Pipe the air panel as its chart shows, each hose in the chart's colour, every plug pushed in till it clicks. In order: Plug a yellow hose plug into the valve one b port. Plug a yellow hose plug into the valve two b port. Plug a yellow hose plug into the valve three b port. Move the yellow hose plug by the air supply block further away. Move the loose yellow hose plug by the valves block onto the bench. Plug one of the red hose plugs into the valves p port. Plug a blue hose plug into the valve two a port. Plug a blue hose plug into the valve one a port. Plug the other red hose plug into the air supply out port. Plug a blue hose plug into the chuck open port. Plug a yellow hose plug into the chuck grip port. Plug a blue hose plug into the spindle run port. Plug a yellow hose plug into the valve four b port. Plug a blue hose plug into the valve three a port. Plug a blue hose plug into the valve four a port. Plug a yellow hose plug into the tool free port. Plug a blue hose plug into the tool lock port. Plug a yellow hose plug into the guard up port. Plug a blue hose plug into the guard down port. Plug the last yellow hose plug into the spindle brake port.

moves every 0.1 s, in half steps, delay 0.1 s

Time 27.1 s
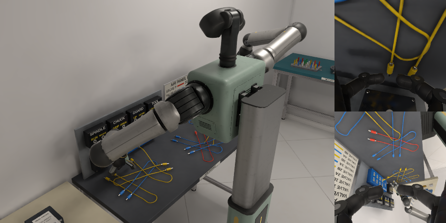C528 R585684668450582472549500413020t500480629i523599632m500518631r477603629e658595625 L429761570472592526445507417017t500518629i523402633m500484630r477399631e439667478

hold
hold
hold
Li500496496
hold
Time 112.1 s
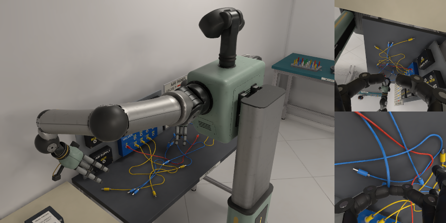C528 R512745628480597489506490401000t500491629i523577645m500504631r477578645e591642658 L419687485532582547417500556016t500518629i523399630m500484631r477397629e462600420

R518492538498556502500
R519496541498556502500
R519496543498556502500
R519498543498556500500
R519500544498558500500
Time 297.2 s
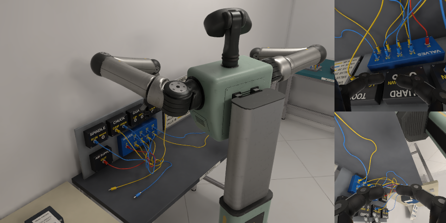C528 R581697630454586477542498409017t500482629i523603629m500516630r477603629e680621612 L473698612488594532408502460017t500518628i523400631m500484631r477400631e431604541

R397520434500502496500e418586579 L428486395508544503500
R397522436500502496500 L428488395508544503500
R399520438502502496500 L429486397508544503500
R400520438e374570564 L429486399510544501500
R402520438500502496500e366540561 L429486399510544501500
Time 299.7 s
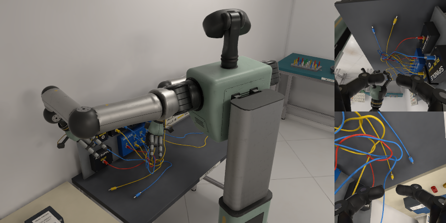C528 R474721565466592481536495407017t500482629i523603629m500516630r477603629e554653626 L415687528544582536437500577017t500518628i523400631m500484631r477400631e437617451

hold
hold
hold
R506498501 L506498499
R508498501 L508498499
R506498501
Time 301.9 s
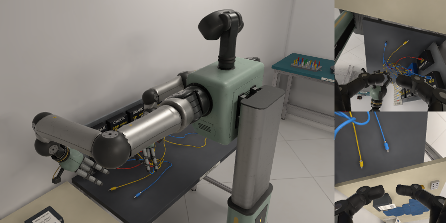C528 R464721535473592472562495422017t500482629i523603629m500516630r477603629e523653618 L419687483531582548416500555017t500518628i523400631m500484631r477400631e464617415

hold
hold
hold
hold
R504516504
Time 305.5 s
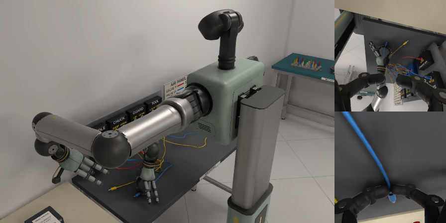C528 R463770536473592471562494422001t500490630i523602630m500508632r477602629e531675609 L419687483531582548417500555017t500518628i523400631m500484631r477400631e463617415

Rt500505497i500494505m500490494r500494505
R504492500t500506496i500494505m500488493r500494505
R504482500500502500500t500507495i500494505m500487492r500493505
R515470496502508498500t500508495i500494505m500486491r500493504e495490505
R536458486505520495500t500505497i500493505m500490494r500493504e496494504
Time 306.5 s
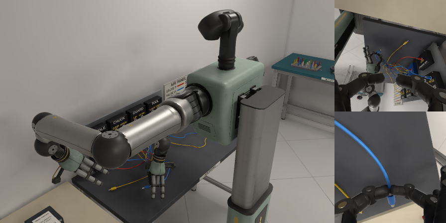C528 R479755534475595483535493407000t500490629i523588641m500507631r477582643e533676612 L419687482531582548417500555017t500518628i523400631m500484631r477400631e463617415

R570450571503536492500t500508495i500499500m500486491e493438558
R566452574501532492500t500509494m500485490e488418565
R566452574499532492500i500500499e490406565
R565450578499532494500i500497501e497392564
R559450577501532494500i500495502r500499500e501388559
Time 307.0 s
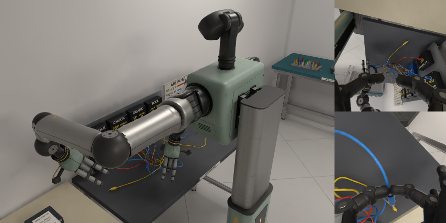C528 R498742552477597491502492400000t500490629i523584642m500506631r477578645e534660628 L419687483531582548417500555017t500518628i523400631m500484631r477400631e463617415

R553450581501532494500e512388556
R546448586498532496500i500496502e538408557
R538446589500530500500e559432561
R530446590500530502500e570438554
R522446591502528502500e567420548
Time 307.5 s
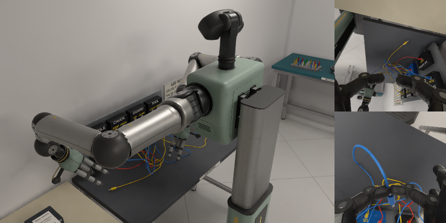C528 R511728575477597498472491404000t500490629i523578645m500506631r477577645e542635645 L419687483531582548416500555017t500518628i523400631m500484631r477400631e463617415

R516446590502528502500e576424541
R509444592502528502500t500508495m500487491e584440538
R505448595504528502500t500505497i500499500m500491495e587452532
R493454596504526502500t500504498m500492496
R477462598506522503500
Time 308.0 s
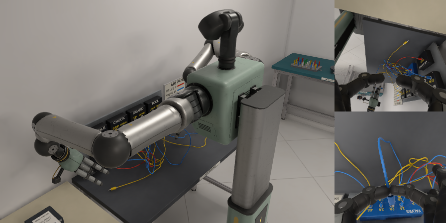C528 R514713600474597506448491415000t500490629i523577645m500506631r477577645e565617656 L419687483531582548416500555017t500518628i523400631m500484631r477400631e463617415

R459472592506518501500m500492495
R442486586506516499500t500505497i500501500
R432500579506512499500e482496496
R429512574506508501500e471502493
R436522565506506501500m500491494
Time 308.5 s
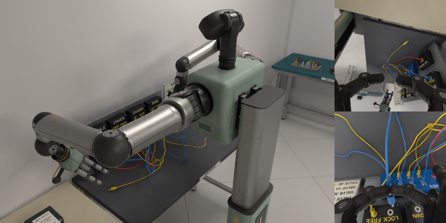C528 R501708625476596514435495424000t500490629i523578645m500506631r477577645e572614658 L419687483531582548416500555017t500518628i523400631m500484631r477400631e463617415

R449532555t500507496m500489493
R463530540t500508495m500488492
R477524525m500486491
R486514513t500509494m500485490
Rt500506496i500499500m500489493
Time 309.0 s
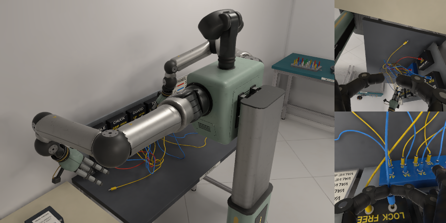C528 R487715638477596517433497426000t500490629i523578645m500506631r477577645e565618657 L419687483531582548416500555017t500518628i523400631m500484631r477400631e463617415

Rt500505497m500492495
hold
hold
R497498506500504502500i500501500
R493498511502508504500
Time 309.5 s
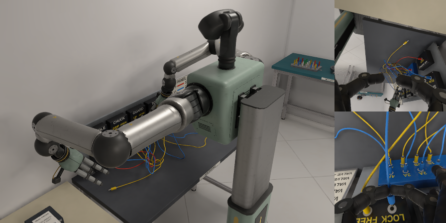C528 R487716638476596517433497426000t500490629i523577645m500506631r477577645e565618656 L419687483531582548416500555017t500518628i523400631m500484631r477400631e463617415

R493498509
R495498505
R495498505
R497498506
R497498506
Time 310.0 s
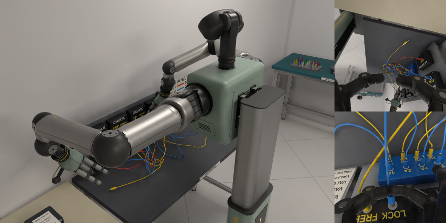C528 R484715641475595519430496428000t500490629i523578645m500506631r477577645e564619656 L419687483531582548417500555017t500518628i523400631m500484631r477400631e463617415

R497498506
R498498504m500491495
Rt500506496m500490493
Rt500507496m500488493
Rt500508495m500487491
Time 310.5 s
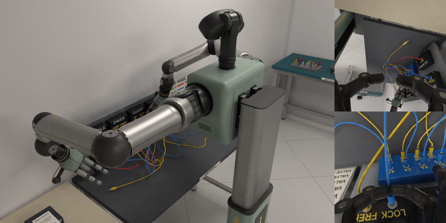C528 R484715641476595519430496428000t500490629i523578645m500507631r477577645e564619656 L419687483531582548416499555017t500518628i523400631m500484631r477400631e463617415

Rt500509494m500485490
R497498506t500510494m500484489
R493498509500500500500
R486496515
R484496518
R479494522e487492494
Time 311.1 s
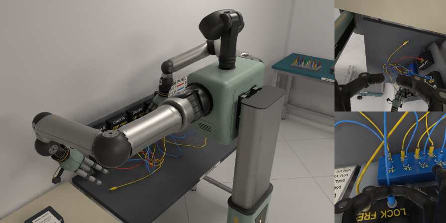C528 R483716642476595518430496428000t500490629i523578645m500507631r477577645e563619656 L419687483531582548417499555017t500518628i523400631m500484631r477400631e463617415

R477492525
R481492522
hold
R486492515
R493494509
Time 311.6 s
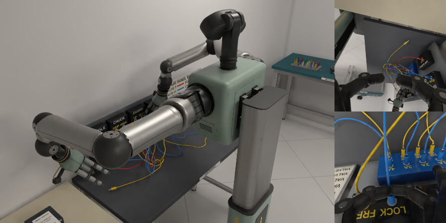C528 R482715643477596518431497428000t500490629i523578645m500507631r477577645e562618655 L420687482531582548417499555017t500518628i523400631m500484631r477400631e463617415

R500498504
R504500498
R504498498
R504498498
hold
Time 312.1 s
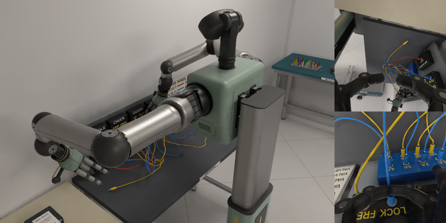C528 R482716643476595519430496428000t500490629i523578645m500506631r477577645e562618656 L419687483531582548416500555017t500518628i523400631m500484631r477400631e463617415

hold
Rt500507496i500499500m500488493
Rt500504497m500492495
hold
R504498496t500505497
Ri500501500
Rm500491495
Rt500506496m500489493
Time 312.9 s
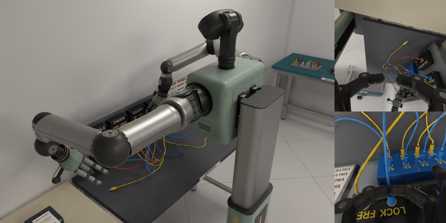C528 R482715643476595519430496428000t500490629i523578645m500506631r477577645e563618656 L419687483531582548416500555017t500518628i523400631m500484631r477400631e463617415

Rt500507495m500488492
Rt500506496i500502499m500490493r500503499
Rt500501498i500512494m500498496r500512494
Rt500495500i500514492m500506499r500517490
Rt500492500i500516490m500509499r500519487
Rt500492500i500513491m500510500r500515489
Rt500495500i500511491m500506501
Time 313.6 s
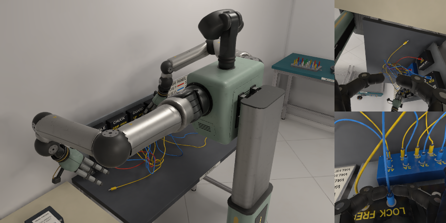C528 R482715642476595519430496428010t500485629i523594636m500512630r477596634e563618656 L419687483531582548416500555017t500518628i523400631m500484631r477400631e464617415

Rt500498500m500502501
hold
R508492497i500502498
R517476490i500502498
R540460489500506500500
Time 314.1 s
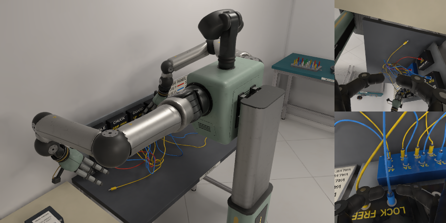C528 R483714642476595519430496428017t500482629i523598633m500516631r477602629e563618656 L419687483531582548416500555017t500518628i523400631m500484631r477400631e463617415

R571454492500516500500t500501500
R598462507502526500500i500505495
R614478527502534502500e583486516
R614496545502538502500e583478510
R612506555500542500500e584482506
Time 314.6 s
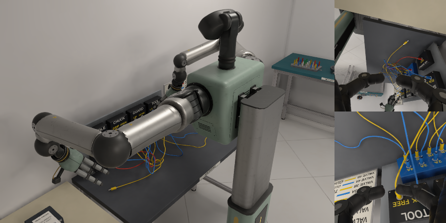C528 R505706645479595525417496445016t500482629i523598634m500516631r477602629e578613659 L419687483531582548416500555017t500518628i523400631m500484631r477400631e464617415

R606508561502542500500e584502504
R605512565502544500500e587512500
R603518568502544500500
R599526570502544500500
R597536568504542500500
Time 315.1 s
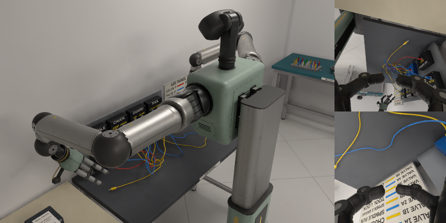C528 R533709662490594532402495482016t500483629i523598633m500516631r477602629e603614660 L419687483531582548417500555017t500518628i523400631m500484631r477400631e463617415

R595548563504540500500
R592558559504538500500
R590564553502536500500
R591568551502536500500
R585568550504534500500
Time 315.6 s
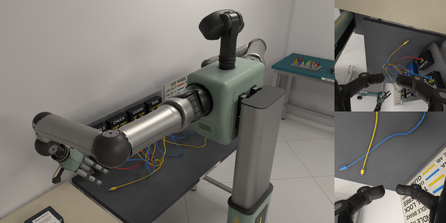C528 R559724679502593536402495519016t500483629i523598633m500516631r477602629e621623656 L419687483531582548416500555017t500518628i523400631m500484631r477400631e463617415

R587570550504534500500
R589570551504534500500
R585572548502534500500
R579578545502532500500
R564580536502526500500
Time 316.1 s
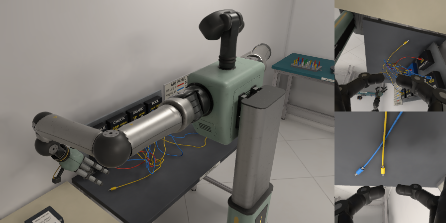C528 R582744692514592535413495549016t500483629i523598633m500516631r477602629e628629653 L419687483531582548416500555017t500518628i523400631m500484631r477400631e463617415

R544578523502516500500
R521564512502508500500
R510546503
R502524498e494518499
hold
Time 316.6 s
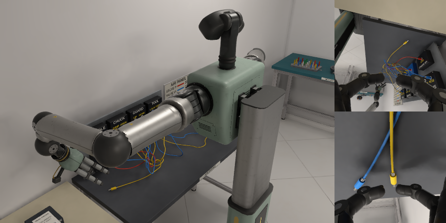C528 R590762697519592534419495559016t500483629i523598633m500516631r477602629e622636655 L419687483531582548416500555017t500518628i523400631m500484631r477400631e463617415

R502500498
hold
hold
hold
hold
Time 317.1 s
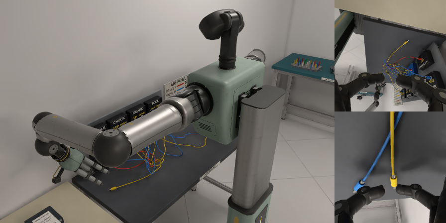C528 R590762697519592535419494558016t500483629i523598633m500516631r477602629e622637655 L419687483531582548416500555017t500518628i523400631m500484631r477400631e463617415

R500500500
R498500500
hold
hold
hold
R498514502
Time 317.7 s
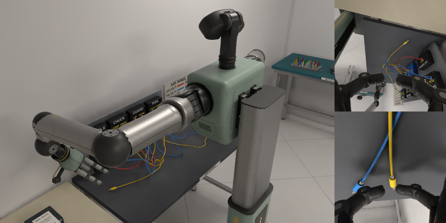C528 R590763697518592535419494558016t500483629i523598633m500516631r477602629e621637655 L419687483531582548416500555017t500518628i523400631m500484631r477400631e463617415

R492528503
R494530503
R496524502
R500514498
R502504498
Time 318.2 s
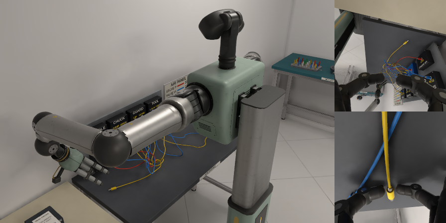C528 R588769698519592535419494558016t500483629i523598633m500516631r477602629e617641656 L419687483531582548416500555017t500518628i523400631m500484631r477400631e463617415

Ri500505495
hold
R502500500500498500500i500505495
Ri500506494
R502500498500500500500t500503500i500504496m500496500
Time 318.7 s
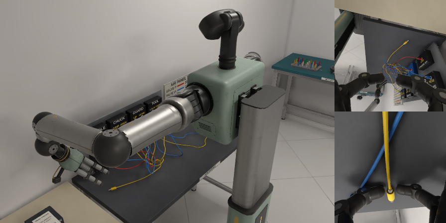C528 R588769698518592535419494558016t500483629i523599632m500516631r477602629e617641656 L419687483531582548417500555017t500518628i523400631m500484631r477400631e463617415

Rt500505500m500495500
Ri500503497m500494500
Rt500504500m500494500
Rt500504500i500503497m500494500
Rm500494500
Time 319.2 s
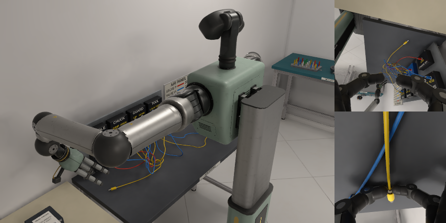C528 R588769698518592535419494558004t500487629i523599632m500509631r477602629e617641656 L419687483531582548416500555017t500518628i523400631m500484631r477400631e463617415

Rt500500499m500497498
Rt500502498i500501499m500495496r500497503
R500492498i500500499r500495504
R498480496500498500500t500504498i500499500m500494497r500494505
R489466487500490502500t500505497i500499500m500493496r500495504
